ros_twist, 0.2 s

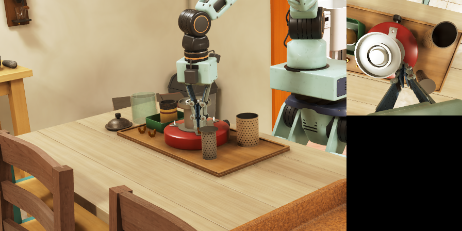R 561 61 81, -4 -5 -100, -46 89 -2, 3. Base. Camera 1494 1187 547, -57 -77 -29, -79 61 -7

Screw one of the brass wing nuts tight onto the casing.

twist: {linear: {x: 0.000, y: -0.004, z: 0.000}, angular: {x: -0.07, y: -0.08, z: -1.97}}
gripper: {position: 0.000}
cmd_vel: {linear: {x: 0.000, y: 0.000}, angular: {z: 0.00}}
